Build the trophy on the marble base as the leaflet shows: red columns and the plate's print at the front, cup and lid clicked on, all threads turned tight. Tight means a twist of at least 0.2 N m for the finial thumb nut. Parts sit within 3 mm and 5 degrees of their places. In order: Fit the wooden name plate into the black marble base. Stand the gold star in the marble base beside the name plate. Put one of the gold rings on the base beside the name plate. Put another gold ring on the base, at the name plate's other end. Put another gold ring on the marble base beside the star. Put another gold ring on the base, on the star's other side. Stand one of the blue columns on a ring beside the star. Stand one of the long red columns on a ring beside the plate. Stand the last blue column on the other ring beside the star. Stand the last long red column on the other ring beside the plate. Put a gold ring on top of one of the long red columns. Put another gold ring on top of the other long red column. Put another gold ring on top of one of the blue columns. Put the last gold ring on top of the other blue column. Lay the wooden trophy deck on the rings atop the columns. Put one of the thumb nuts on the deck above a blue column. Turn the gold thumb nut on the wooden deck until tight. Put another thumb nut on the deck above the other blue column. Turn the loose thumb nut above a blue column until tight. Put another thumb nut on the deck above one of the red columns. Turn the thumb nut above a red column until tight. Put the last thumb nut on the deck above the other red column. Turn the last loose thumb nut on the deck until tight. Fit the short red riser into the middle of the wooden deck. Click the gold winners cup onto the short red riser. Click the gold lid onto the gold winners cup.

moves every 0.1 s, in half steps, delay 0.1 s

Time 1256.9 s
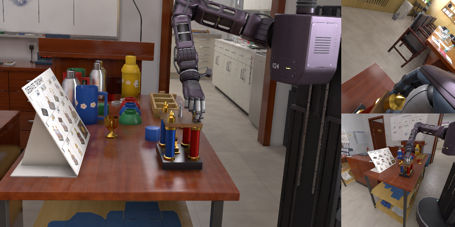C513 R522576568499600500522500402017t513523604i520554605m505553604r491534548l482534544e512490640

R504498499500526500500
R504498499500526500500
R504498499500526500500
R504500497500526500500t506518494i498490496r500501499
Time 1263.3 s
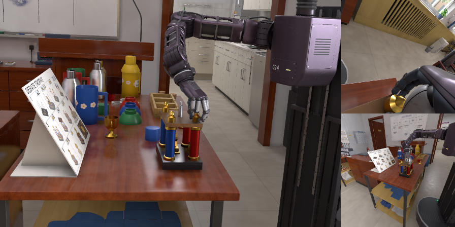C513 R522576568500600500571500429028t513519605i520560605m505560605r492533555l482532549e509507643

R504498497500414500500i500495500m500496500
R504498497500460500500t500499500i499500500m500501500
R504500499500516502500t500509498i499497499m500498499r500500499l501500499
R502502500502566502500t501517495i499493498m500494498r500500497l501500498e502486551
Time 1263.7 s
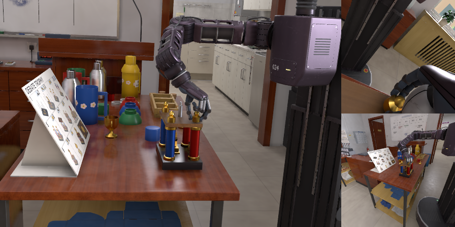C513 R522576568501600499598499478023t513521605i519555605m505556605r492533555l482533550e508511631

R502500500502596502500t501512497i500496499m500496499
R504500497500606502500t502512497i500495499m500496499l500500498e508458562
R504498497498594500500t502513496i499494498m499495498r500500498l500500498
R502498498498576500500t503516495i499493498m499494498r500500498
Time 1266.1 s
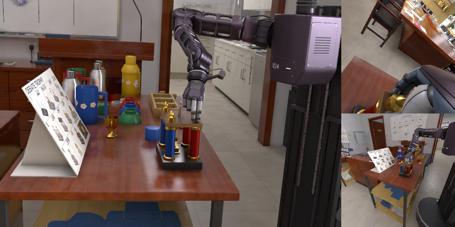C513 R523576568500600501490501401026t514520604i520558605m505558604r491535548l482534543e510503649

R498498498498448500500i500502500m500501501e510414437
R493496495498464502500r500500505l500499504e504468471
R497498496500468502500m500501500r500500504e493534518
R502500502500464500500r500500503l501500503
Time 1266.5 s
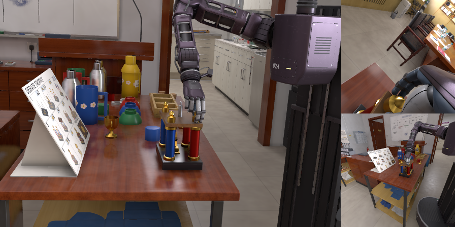C513 R522576567499600500526500403028t513519604i520560605m505559605r492534553l482533547e512489640

R502500502500464500500r500500502
R502500500500466500500
R504498497500450500500l500500501e495542495
R504500499500418500500
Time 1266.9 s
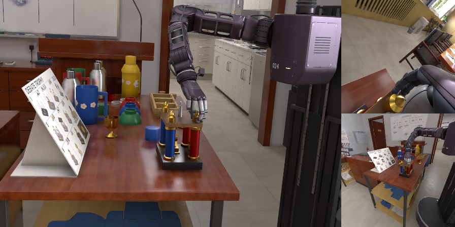C513 R522576568499600500550501414029t513519604i520560605m505560605r492534555l482533550e510501645

R504500499500394500500t500505500i500496500m500495500e490550449
R502500500500386500500
R502500498500412500500t500505500i500496500m500495500
R504500497500456500500t499499500i500496500m500497500e498502462
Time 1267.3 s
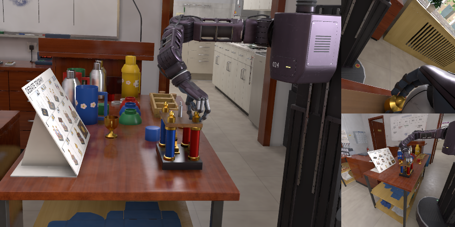C513 R522576568500600499595500470022t513521605i520556605m505556605r492534555l482533550e509510636

Rt500507498i500498500m500497499l500500499
Rt501516495i499496498m500495497r500500498l500500498
Rt502522492i499493497m500492496l501500498
R502500500502506502500r500500497l501500498
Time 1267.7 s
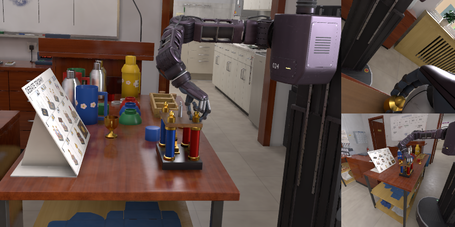C513 R522576568500600499598500480019t513522604i520555605m505554605r492534555l482533549e509511631

R504498499502542502500t502520494i499492498m500491497l501500498
R504498499500582502500r500500498
R504498499498602500500m499491497r500500498l500500498e507474574
R502498500498602500500r500500498
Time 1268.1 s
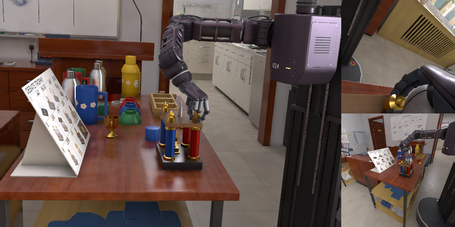C513 R522576568499600500583501444018t512524604i520554605m506554605r492534552l483533547e509510637

R502500498500586500500e509448535
R504500497500570500500t504519493i499491497r500500498l500501498
R503500495498560500500e511418473
R502500498498552500500e515408452
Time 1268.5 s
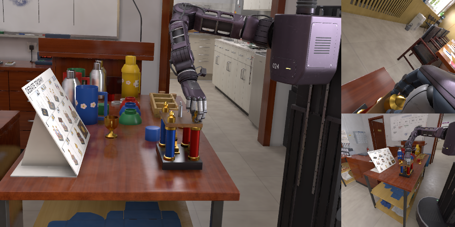C513 R522576568499600500537501407017t512524604i520554605m505553605r492533549l482534544e510499645

R502498500500538500500i499492498r500501499l500501499e511446471
R506498499502528498500
R504498499500526498500
R502498498500526500500
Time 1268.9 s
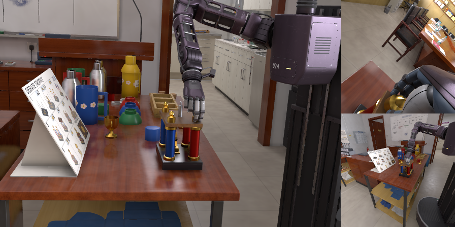C513 R522576568500600500512500401017t511524604i520554605m505553605r492534548l482535543e512489641

R504498497500526500500t505519493r500501499
R504498497500526500500
R502498498500524500500
R502498498500526502500
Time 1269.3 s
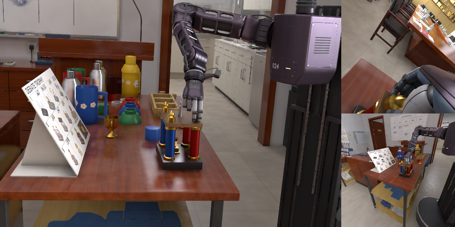C513 R522576568500600500494500400017t512524604i520554605m505553605r492535547l482535543e511499648

R504500497500548502500
R502500498500580500500t504518495m500493497r499501500e495552493
R502498498500582500500t502508498i499496499m500497499r500501500
R502498498500560500500t500499500i500501500m500501500r500499500
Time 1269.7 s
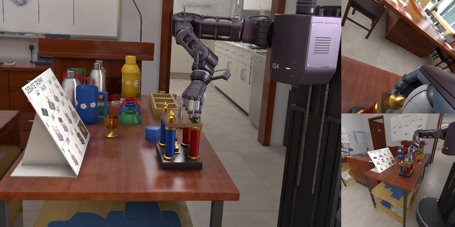C513 R522576568500600500454500411018t513524604i520554605m505553605r492536547l482535543e510507649

R502500498500502500500t500498500i500503500m500503500r500499500
R502500500502438502500t501497500i500505500m500504500
R502500502502410502500i500503500e507448525
R502500500500414500500m500502500
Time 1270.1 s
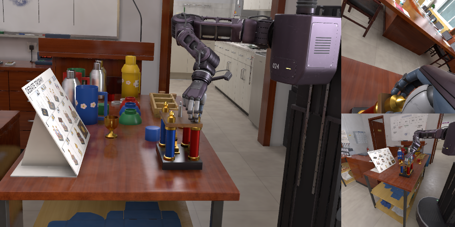C513 R522576568500600501466501406025t513520604i520558605m504557605r492535547l482535543e510508648

R504500497500422498500m500502500
R504498499500436498500t500499500i500501500r500499502l500499503
R495496497498456502500m501502500r500499505
R495496497498466502500l501498503e500496492
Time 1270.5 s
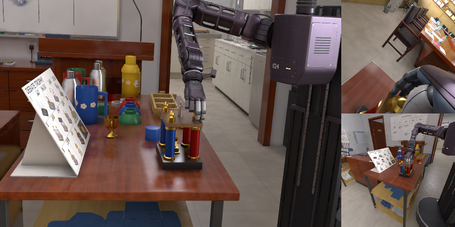C513 R523576568500600500517500401027t513519604i520559605m505559605r492534549l482534545e511492642

R500498498500466500500l501499504
R503500504500464498500r500500502
R502500502500466500500
R504500497500462500500r500500502l500500501
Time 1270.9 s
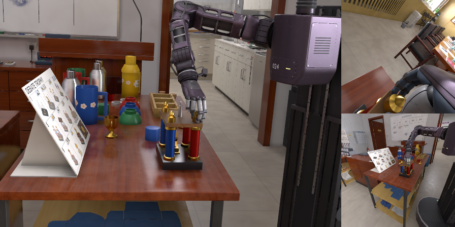C513 R522576568500600500538500407028t513519604i520560605m505560605r492534553l482533548e511497644

R504500497502436500500l500500501e493544485
R502500500500408500500t500504500i500497500m500495500r500500502
R504498499500390500500
R504498499500390500500t500504500i500496500m500495500e493528422
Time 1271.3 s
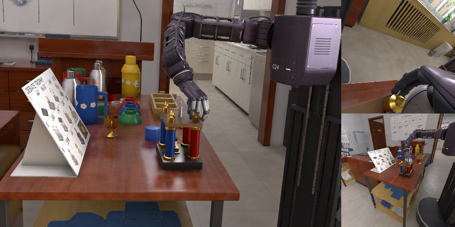C513 R522576568500600500581500441025t513521604i520558605m505558605r492534555l482533550e509507642

R504500497500426500500t500504500i500496500m499500500
R502500498500476502500t500501500i499500501m500499500
R502500500500532502500t500510497i499498499m500496498r500500498l500500499
R502500500500578502500t501518495i499494498m500492497l500500498
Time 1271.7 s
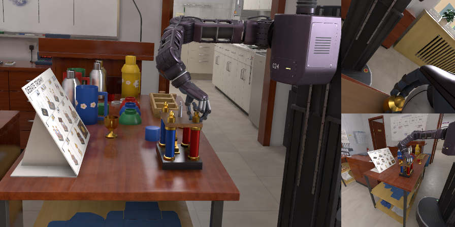C513 R522576568500600500597500476022t513521605i520555605m505555605r492534556l482533550e508511631

R502500500500600502500t502520493i499492497m499490496r500500497l501500498e507468568
R502500500500604500500i499491497m499490496l501500498
R504498497500588500500t503519494m500489496r500500498l501500498
R504498497500570500500r500500498l500500498e508440511
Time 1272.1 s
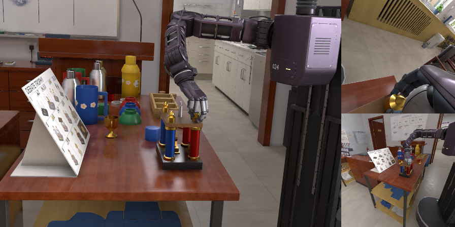C513 R522576568500600500559501420018t512524604i520554604m504554605r492534553l483533547e509506643

R502500498498560500500i498492498r500500498l500500498
R502500498498554500500
R504498499500540500500r500500498l500501498e513434461
R506498499502528498500
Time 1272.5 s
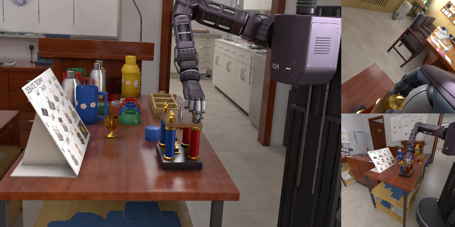C513 R522576568499600500522500402018t513524604i520554605m505554605r492533550l482533545e512490640

R504500499500526498500
R502498500500526500500t504520493r500501499l500501499
R502498500500526502500
R502500498500526502500
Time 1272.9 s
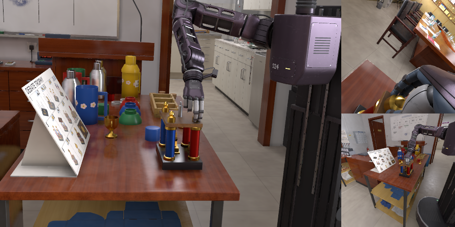C513 R522576568500600500506500400018t512524604i519554605m505554605r492534549l482534544e511494645

R502500498500526500500r499501499l500501499
R502498498500526500500
R502500500500546500500
R500500500500578500500t503519494m499490496r500501499e496554499
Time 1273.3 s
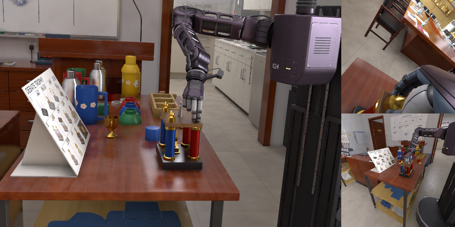C513 R522576568500600500484500401018t513524604i519554605m505554605r491535548l482535543e511501649

R500498500500584500500t502509498i500496499m500495498
R500498498500564502500t500499500i500499500m501500500r500500501
R502500498500510502500t500498500i500502500m501502500r500499501
R502500500502444500500t500496500i499505500m500504500
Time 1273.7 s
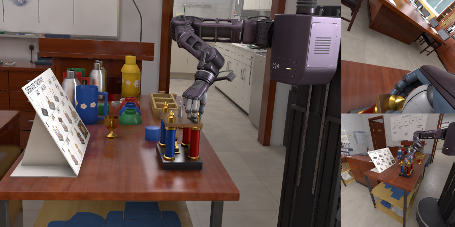C513 R522576567500600500441500419021t512522604i520554605m506555605r491535548l482535543e510510646

R500500502502412500500i500504500e508452529
R502500502500414500500i500502500
R504500499500422498500i500501500m500502500r500499502l500500502e505412464
R504498497500434498500i500501500r500499505l500498504e509394433
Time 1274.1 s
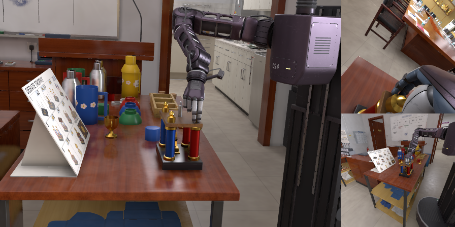C513 R523577568500600501495501400027t512519604i520558605m505559605r492535548l482535543e511503649

R495496497498454502500l500499503
R493496495498466502500i500501500r500500503l501498503e500494490
R500498498500468500500r500500503l501499503
R504498501500464498500r500500502l501499503
